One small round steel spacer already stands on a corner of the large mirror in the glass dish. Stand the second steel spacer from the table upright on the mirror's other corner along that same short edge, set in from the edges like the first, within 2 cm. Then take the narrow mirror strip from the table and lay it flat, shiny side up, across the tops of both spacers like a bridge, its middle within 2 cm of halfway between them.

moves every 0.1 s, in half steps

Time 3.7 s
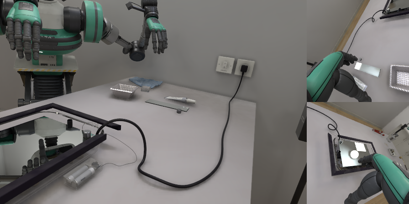C520 R416531401500600499543500410096t515488623i521606624m504606625r487607622l472604602e321491411 L499527490500600500457500590096t515512623i521394624m504394625r487393622l472396602e478538569

Lm500501500r500501500
R487500496 L507506493t500494501i500506501m500506500r500506500l500504502
R467500491 L518518478t500489501i500511501m500512500r500512500l500509504
R446498485 L530530462500502500500t500488501i500512501m500512500r500512500l500508504
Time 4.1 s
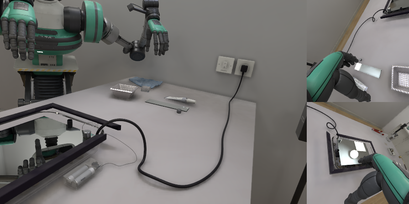C520 R412531400500600499543499410096t515488623i521606624m504606625r487607622l472604602e318492411 L501529487500600500457500590086t515504624i521403626m504402625r488402622l472402605e478538569

R431498480 L538538453t500487500i500512500m500512500r500512500
R421500476 L544544448500504500500t500488500i500511500m500512500r500512500l501505503
R417500474 L546546445499504499500t500488500i500511500m500512500r500512500l501510503
R419500476 L549546445499504499500t500487500i500511500m500512500r500512500l500508502
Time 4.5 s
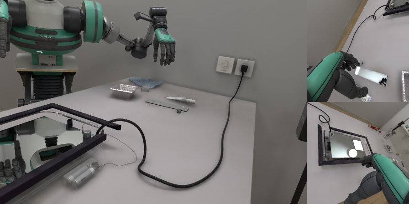C520 R396531395500600499543499410096t515488623i521606624m504606625r487607622l472604602e302494414 L510538476500600501460499591057t515489624i521417626m504417625r488417622l473412610e482534568

R423500477 L549546445t500489500i500511500m500512500r500511500l500510501
R433500481 L550548443499504499500t500497500i500502500m500501500r500505500l499507499
R446498485 L548548443t501487498i500507499m500503499r500504500l499509499
R467498491 L535538456t500499500i500503500m500502500l499496499
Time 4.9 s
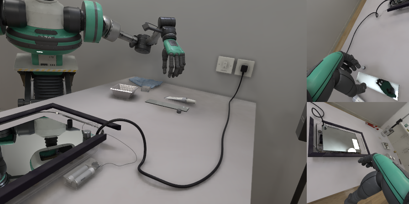C520 R383530392500600499543499410096t515488623i521606624m504606625r487607622l472604602e289497420 L520548465500600501462499592038t516478624i521426625m504424625r488425622l472423610e487527564

R486500495 L518518478t500497500m500503500l500499500
Lt500489498i500508499m500506500l500502500
Lt500498500i500502500m500501500
Lt500503500i500498500
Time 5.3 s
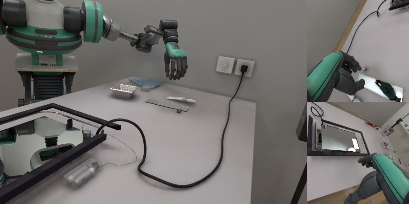C520 R383531391500600500543500410096t515488623i521606624m504606625r487607622l472604602e287497421 L521549464500600500462500592028t516473623i521431625m504428625r488426622l472423610e488525563

hold
L500500500
L503502500499502501500
L508508497499500501500
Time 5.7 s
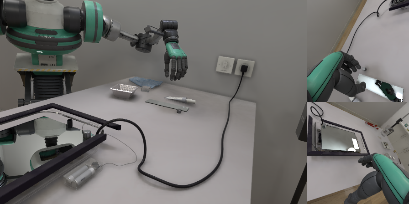C520 R383531391500600500543500410096t515488623i521606624m504606625r487607622l472604602e287497421 L521550463500600500462500593037t515479624i521427625m504427625r488426622l472424610e488526563

L518518492e503508491
L526528486499498501500e502518483
L532536481497498503500e502526477
L533542476497500503500e505526472
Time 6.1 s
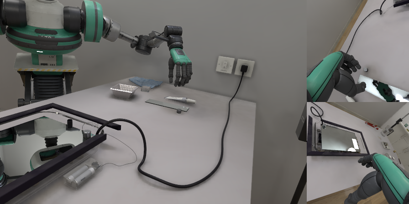C520 R383530391500600499543499410096t515488623i521606624m504606625r487607622l472604602e287497421 L527556460498600499461500592037t515479624i521427625m504427625r488426622l472424610e489528560

L532548472e505528466
L529548464e506526462
L524542460499504499500e506522459
L519542463500506497500e506520462
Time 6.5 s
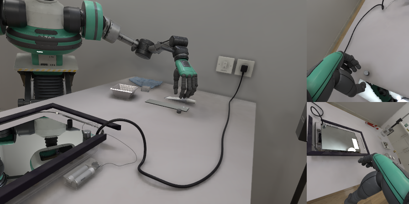C520 R383531391500600500543500410096t515488623i521606624m504606625r487607622l472604602e287497421 L532566453498600499463500593037t515479624i521427625m504427625r488426622l472424610e490533552

L516532466501504496500
L510526471501504496500
L508516480
L504508490
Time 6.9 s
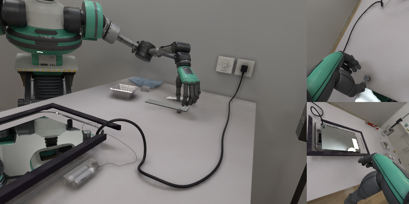C520 R383531391500600500543500410096t515488623i521606624m504606625r487607622l472604602e287497421 L535571448499600500465500594037t515479624i521427625m504427625r488426622l472424610e491535546

L500502497
L500500500501500499500
hold
hold
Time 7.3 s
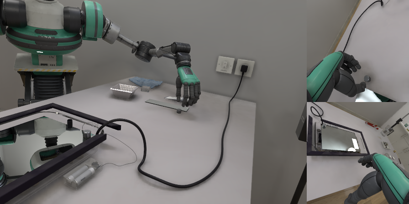C520 R383531391500600500543500410096t515488623i521606624m504606625r487607622l472604602e287497421 L535571448500600500465500594037t515479624i521427625m504427625r488426622l472424610e491536545

L494510503
L490524505
L490534505
L494534503t500499500i500503500m500503500r500503500l500501500
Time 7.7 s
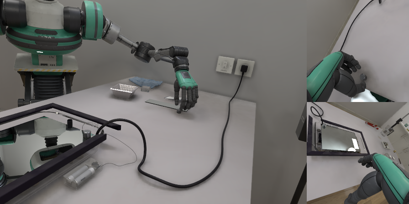C520 R383531391500600500543500410096t515488623i521606624m504606625r487607622l472604602e287497421 L533576448500600500465500594037t515479624i521427625m504427625r488426622l472424610e490537546

L497530500t500497500i500505500m500505500r500505500l500503500
L500524500i500505500r500505500l500503500
L500512500t500497501i500505500m500505500r500505500l500504500
Lt500497501i500505500m500505500r500505500l500504500
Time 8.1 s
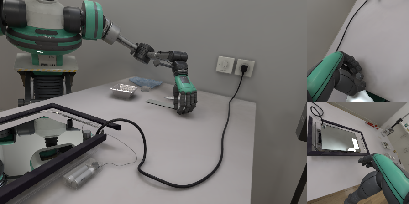C520 R383531391500600500543500410096t515488623i521606624m504606625r487607622l472604602e287497421 L533580448500600500466500594028t515476624i521433625m504433625r488432622l472428610e489539546

Lt500497500i500505500m500505500r500505500l500504500
Lt500495500i500505500m500505500r500505500l500505500
Lt499495500i500505500m500505500r500505500l501506500
Lt499495500i500505500m500505500r500505500l501506500
